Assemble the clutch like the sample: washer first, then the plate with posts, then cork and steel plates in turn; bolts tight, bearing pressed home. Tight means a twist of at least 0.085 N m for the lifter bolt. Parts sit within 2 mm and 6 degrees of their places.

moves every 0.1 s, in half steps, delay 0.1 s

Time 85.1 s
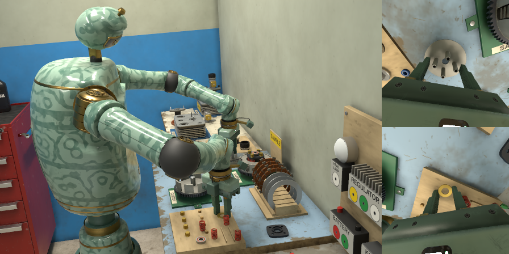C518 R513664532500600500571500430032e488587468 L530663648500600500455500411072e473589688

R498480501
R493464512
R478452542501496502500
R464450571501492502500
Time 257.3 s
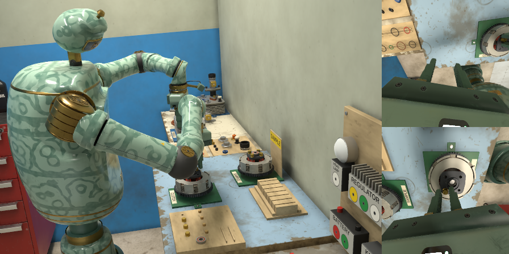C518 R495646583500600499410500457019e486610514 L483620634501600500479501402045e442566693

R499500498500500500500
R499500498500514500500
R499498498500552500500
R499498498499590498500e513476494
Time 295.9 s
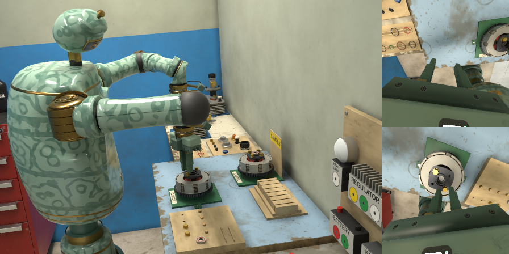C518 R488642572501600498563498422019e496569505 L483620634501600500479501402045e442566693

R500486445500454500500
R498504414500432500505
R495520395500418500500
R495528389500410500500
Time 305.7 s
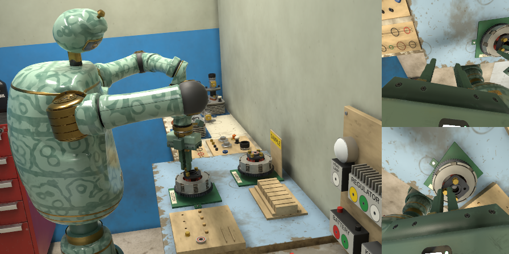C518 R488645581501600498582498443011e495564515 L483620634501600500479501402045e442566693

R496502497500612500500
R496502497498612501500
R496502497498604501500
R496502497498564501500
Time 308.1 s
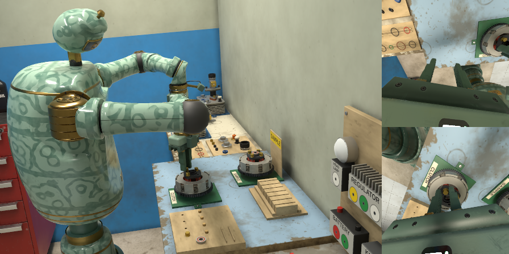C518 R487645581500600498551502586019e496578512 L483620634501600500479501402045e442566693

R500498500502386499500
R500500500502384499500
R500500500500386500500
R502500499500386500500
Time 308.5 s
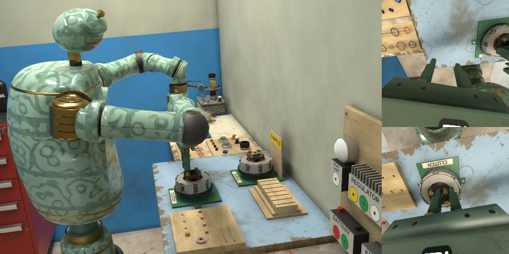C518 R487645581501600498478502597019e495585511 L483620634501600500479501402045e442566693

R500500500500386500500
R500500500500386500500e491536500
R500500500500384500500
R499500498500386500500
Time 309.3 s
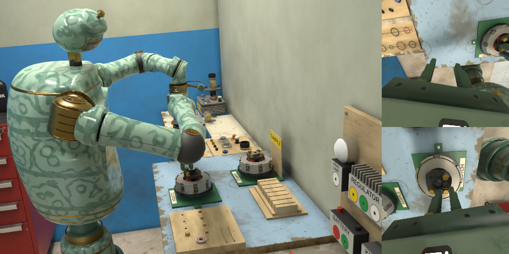C518 R487645581501600498406500465019e492597511 L483620634501600500479501402045e442566693

R499500498500514500500
R499500498500552500500
R499500498500594500500
R499500498500612500500e508474498
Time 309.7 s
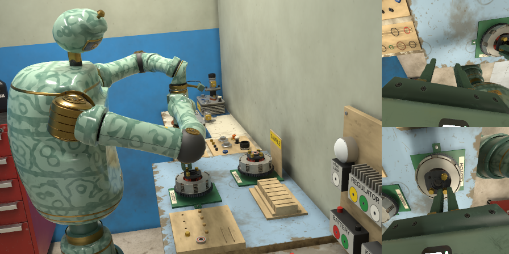C518 R487645581501600498404500472011e492596511 L483620634501600500479501402045e442566693

R499500498500614500500
R499498498499614498500
R497498499497614499500
R497498499498616501500
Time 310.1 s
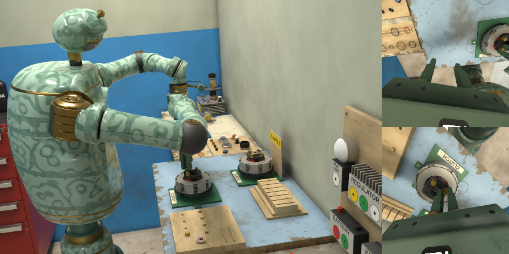C518 R487645581501600498421502561011e494589510 L483620634501600500479501402045e442566693

R497498499500614500500e505474502
R496498500500614500500
R496500500500614500500
R496500500500614500500
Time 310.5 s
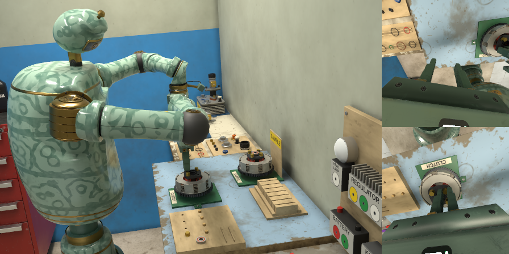C518 R488645581501600498497502600011e495583511 L483620634501600500479501402045e442566693

R496500500498614501500
R496500500498616501500
R495500498500616500500
R495500498500616500500
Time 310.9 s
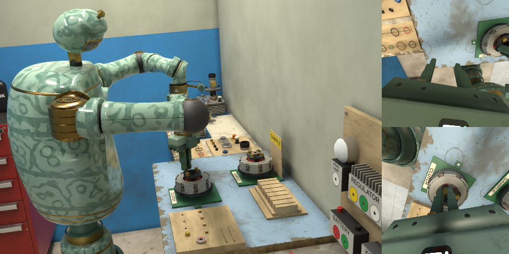C518 R487646581501600498574501567011e496575512 L483620634501600500479501402045e442566693

R495500498499616503500
R496500497499614503500e498476510
R497500499498614501500
R497500499498614501500
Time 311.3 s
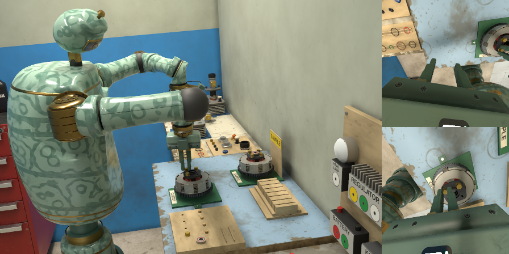C518 R487645581501600498599499485011e496568514 L483620634501600500479501402045e442566693

R496500497500614500500
R497500499500614500500
R499500498500614500500
R498500496498614501500
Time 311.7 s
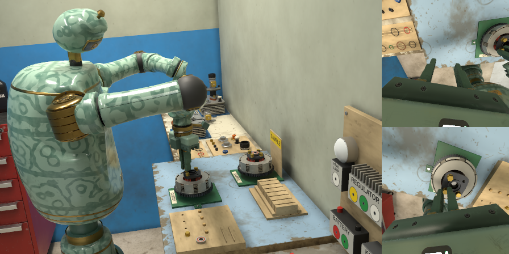C518 R487645581501600498561498421011e495561517 L483620634501600500479501402045e442566693

R498500496498606501500
R499500498500566500500
R499500498499522498500
hold
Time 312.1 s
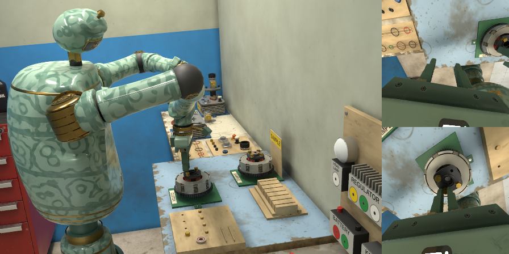C518 R488645581500600498486498401011e493555519 L483620634501600500479501402045e442566693

hold
R499500498500496500510
R499500498500486500508
R497500499500448500500
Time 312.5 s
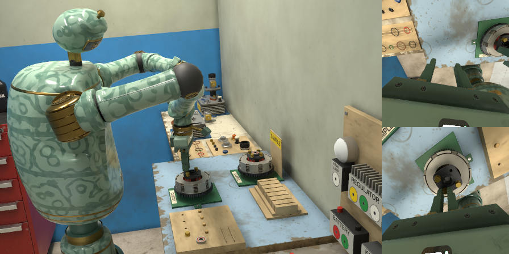C518 R488645581501600498483498401019e493554520 L483620634501600500479501402045e442566693

R498498501500408500500
R498500501500388500500
R500500500500386500500
R498500501500386500500
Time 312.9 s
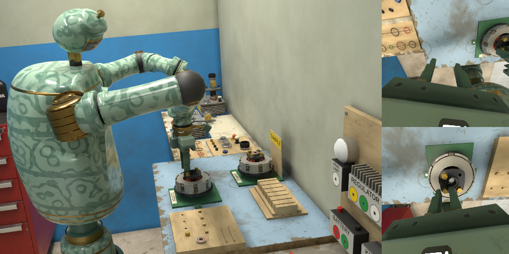C518 R487645581501600498531498405019e495560517 L483620634501600500479501402045e442566693

R498500501500386500500
R500500500500384500500
R500498500500386500500
R498498501500386500500
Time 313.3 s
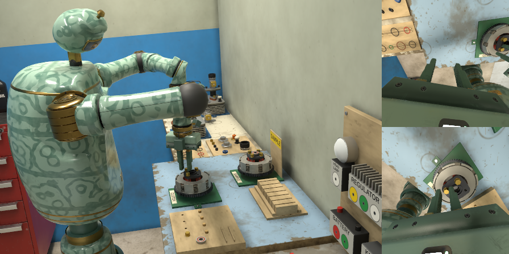C518 R487646581501600498593499463019e496567515 L483620634501600500479501402045e442566693

R498498501500386500500
R500500500500386500500e500540487
R502500499501386502500
R502500499501384502500
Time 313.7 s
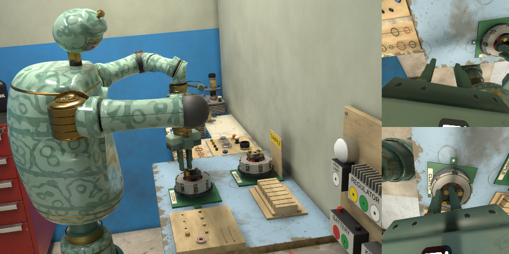C518 R487646581501600498583501556019e496575513 L483620634501600500479501402045e442566693

R500498500500384500500
R500498500502386499500
R500500500502386499500
R500500500500386500500
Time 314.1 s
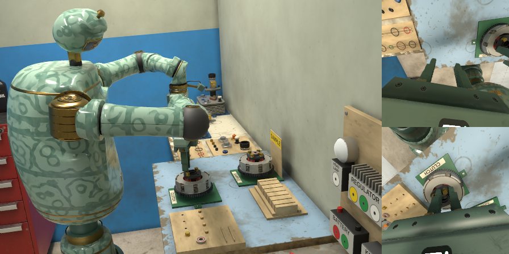C518 R487645581500600498520502598019e495582511 L483620634501600500479501402045e442566693

R500500500500384500500
R500500500500386500500
R502500499502388499500e492536497
R502500499502384499500
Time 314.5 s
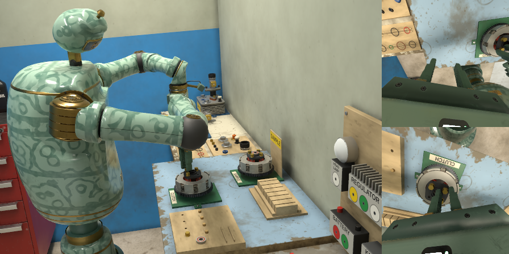C518 R487646581500600498431502572019e494588511 L483620634501600500479501402045e442566693

R499500498500384500500
R498500501500386500500
R498500501500394500500e489534501
R500500500500432500500
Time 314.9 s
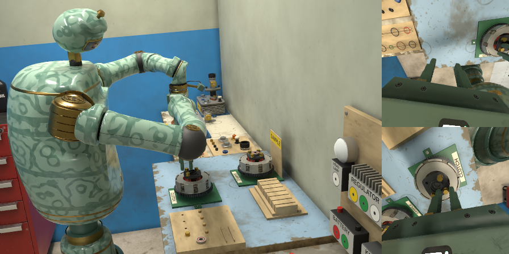C518 R487646581501600498400500493019e492595511 L483620634501600500479501402045e442566693

R499500498500478500488
R499500498500500500500
R500498500500514500500
R500498500500554500500
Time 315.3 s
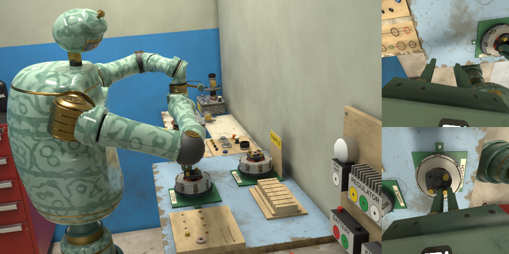C518 R487646581501600498407500464011e491598511 L483620634501600500479501402045e442566693

R500498500500594500500
R500498500499612498500
R500498500499614498500
R498498501500614500500
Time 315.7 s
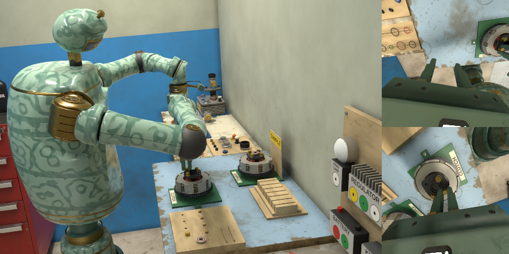C518 R487646581500600498403501523011e493593510 L483620634501600500479501402045e442566693

R497498499500614500500e505474502
R497498499499614498500
R497498499499614498500
R496498500500614500500
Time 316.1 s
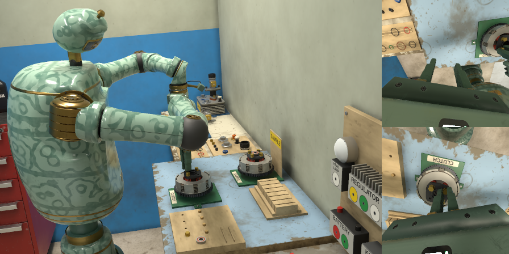C518 R487646581501600498455502589011e495587511 L483620634501600500479501402045e442566693

R496498500498614501500
R496498500498614501500
R496498500500614500500
R495498498500614500500
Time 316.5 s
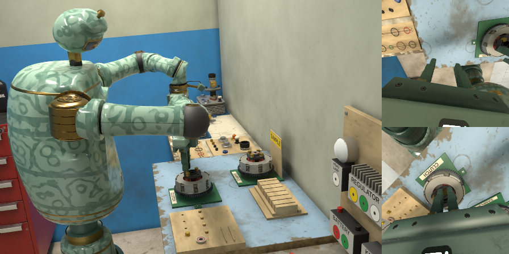C518 R487646581501600498539502592011e496579512 L484620634501600500479501402045e442566693

R495498498500616500500e501474506
R495500498498616501500
R495500498499616503500
R496500497501614502500
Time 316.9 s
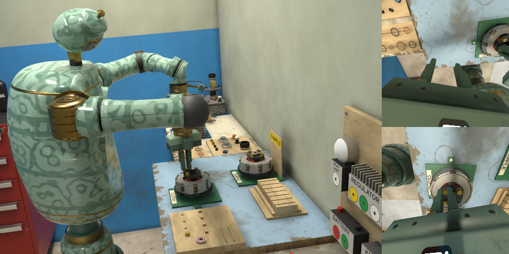C518 R487646581502600498596499529011e496573513 L484620634501600500479501402045e442566693

R496500497498614501500
R496500497498614501500
R496500497498614501500
R496500497500616500500
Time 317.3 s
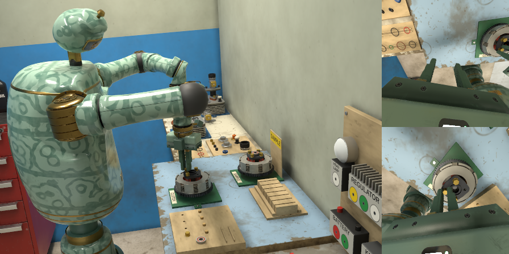C518 R487646581501600498589498455011e496565515 L483620634501600500479501402045e442566693

R496500497500616500500
R498500496498614501500
R498500496498604501500
R498498496498566501500
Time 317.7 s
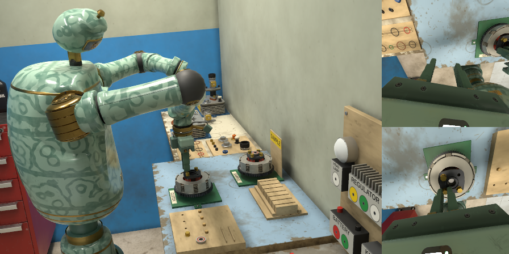C518 R488646581501600498512498401011e494557518 L483620634501600500479501402045e442566693

R496498497500524500500
hold
hold
R497500499498496501510
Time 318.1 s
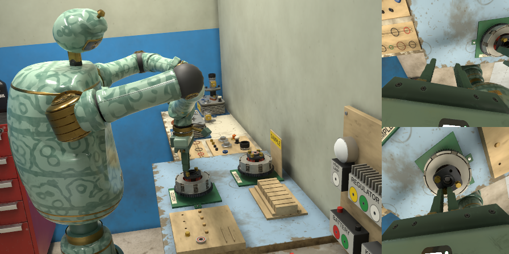C518 R488646581501600499482499402011e493555519 L484620634501600500479501402045e442566693

R497498499498486501508
R497498499500446500500
R497500499500406500500
R500502500500388500500
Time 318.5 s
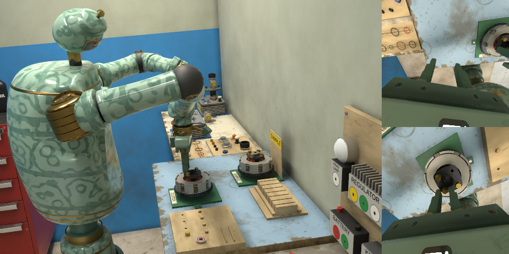C518 R487645581501600498491498400019e494556519 L483620634501600500479501402045e442566693

R500500500500386500500
R498500501500384500500
R498500501500386500500
R498500501501384502500
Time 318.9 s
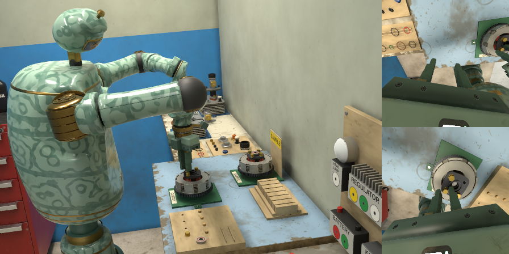C518 R487646581501600498576498435019e495564516 L483620634501600500479501402045e442566693

R500498500501386502500
R500498500500386500500
R498500501502384499500e501538488
R500500500502386499500
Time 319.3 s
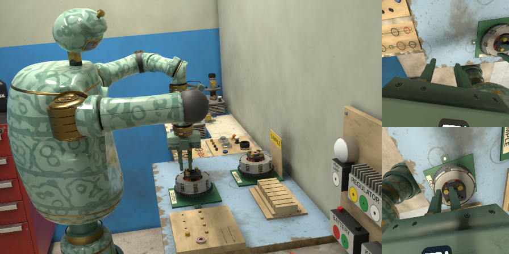C518 R487646581500600498599500516019e496571514 L483620634501600500479501402045e442566693

R500498500500386500500
R500498500500386500500
R500500500500386500500
R502500499500386500500
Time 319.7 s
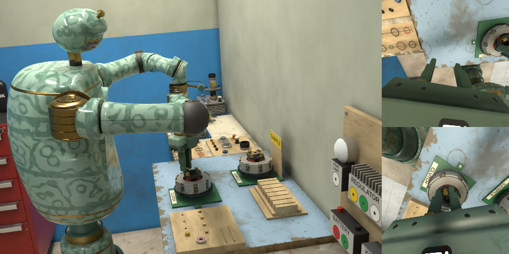C518 R487646581500600498551502586019e496578512 L483620634501600500479501402045e442566693

R502498499502384499500e495536494
R500498500502386499500
R500500500500386500500
R500500500500386500500
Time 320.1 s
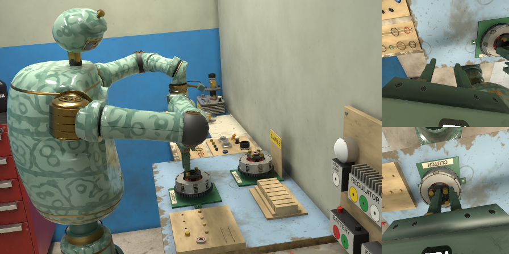C518 R487646581500600498477502597019e495586511 L483620634501600500479501402045e442566693

R500500500500386500500
R502500499500386500500e491536500
R500500500500386500500
R500500500500384500500
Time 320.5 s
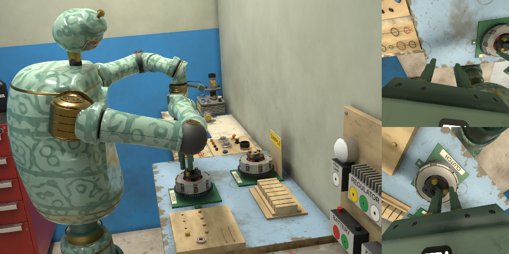C518 R488646581501600498407501536019e493592511 L483620634501600500479501402045e442566693

R500500500502394499500
R497502499500434500500
R499500498500478500488
R500500500500500500500
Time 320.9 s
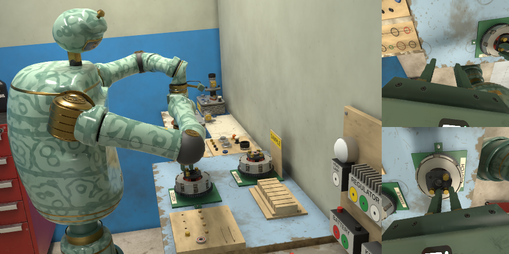C518 R487646581501600498406500465019e491598511 L483620634501600500479501402045e442566693

R500500500500514500500
R500498500500552500500
R500498500500594500500
R500498500500612500500e509474500
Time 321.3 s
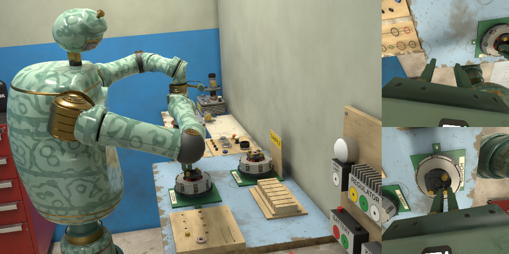C518 R487646581501600498402500481011e492596511 L483620634501600500479501402045e442566693

R498498501499614498500
R498498501499614498500
R498498501500614500500
R497498499500614500500
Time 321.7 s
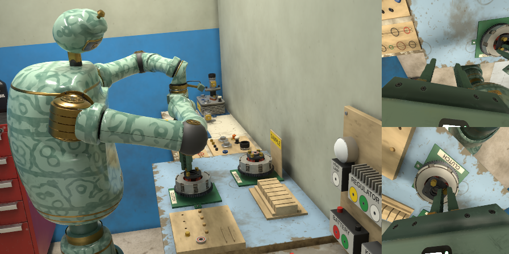C518 R487646581501600498415502553011e494590511 L483620634501600500479501402045e442566693

R497498499500614500500
R496498500500614500500
R496498500498614501500e504474507
R496498500498616501500
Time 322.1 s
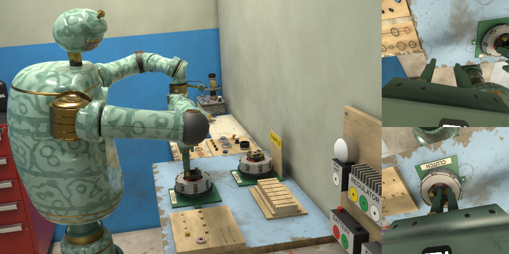C518 R487646581501600499496501600011e495583511 L483620634501600500479501402045e442566693

R496498500498614501500
R495498498500614500500
R495500498500616500500
R495500498498616501500
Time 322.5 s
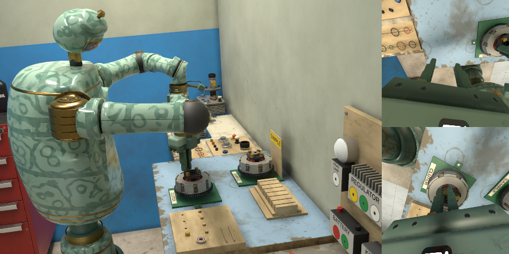C518 R487646581501600499574500567011e496576512 L484620634501600500479501402045e442566693

R495500498498614501500
R496500497498614501500
R496500497499614503500
R496500497499616503500
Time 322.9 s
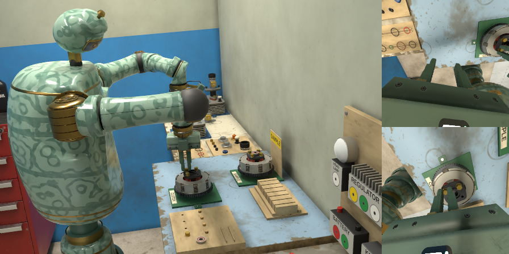C518 R487646581502600498600498497011e496569514 L483620634501600500479501402045e442566693

R496500497500616500500e496474511
R496500497498614501500
R496500497498614501500
R498498496498614501500
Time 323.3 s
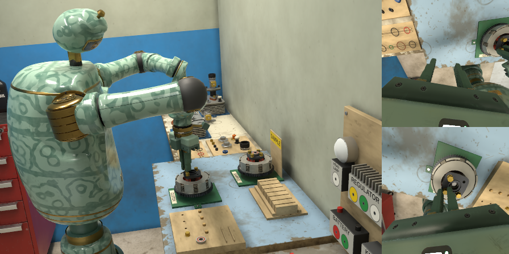C518 R488646581501600498553498415011e495562516 L483620634501600500479501402045e442566693

R498498496500606500500
R498498496500566500500
R496498497498524501500
hold
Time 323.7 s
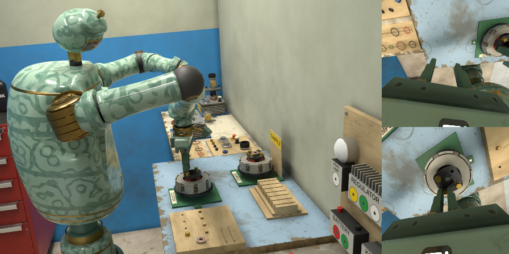C518 R488646581501600499484499401011e494556519 L483620634501600500479501402045e442566693

hold
R497498499500496500510
R497498499500486500508
R497500499500446500500
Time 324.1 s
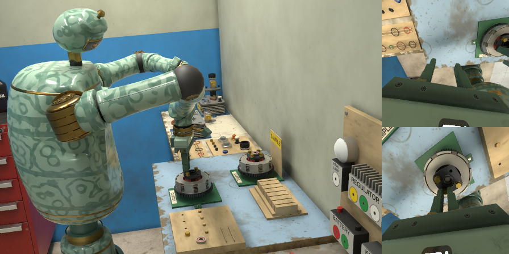C518 R488646581500600499483499402020e494556519 L483620634501600500479501402045e442566693

R497500499500406500500
R500500500500388500500
R500500500500386500500
R498500501500386500500
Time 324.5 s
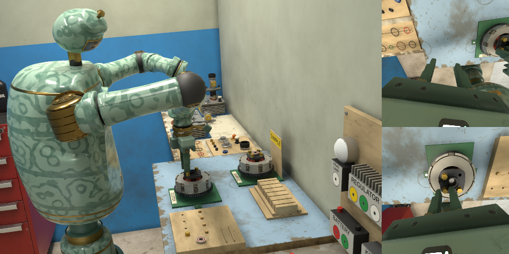C518 R487646581500600498541498409019e495561517 L483620634501600500479501402045e442566693

R498500501500386500500
R498500501500384500500
R500500500500384500500
R500500500502386499500
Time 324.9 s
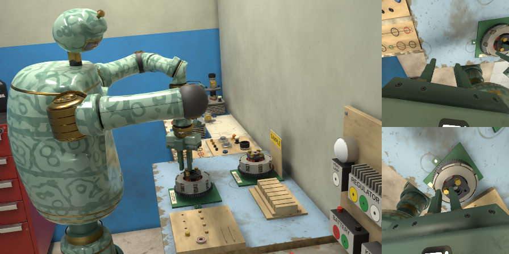C518 R487646581500600498596499473019e496568515 L483620634501600500479501402045e442566693

R500498500502386499500
R497498499500386500500
R500500500500386500500
R502500499500386500500e497538495
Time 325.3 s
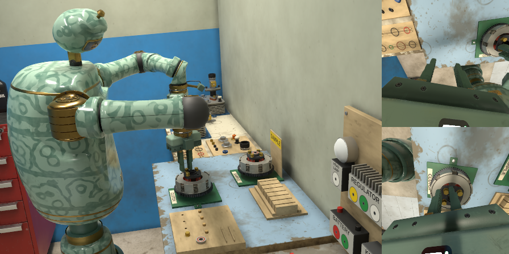C518 R487646581501600498583501556019e496575513 L483620634501600500479501402045e442566693

R502498499500386500500
R500498500500384500500
R500500500500386500500
R500500500502388499500
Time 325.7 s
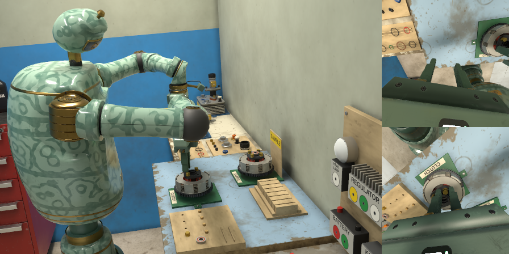C518 R487646581500600498520502598019e495582511 L483620634501600500479501402045e442566693

R502498499502386499500
R502498499500384500500
R500500500500384500500e491536500
R500500500500386500500
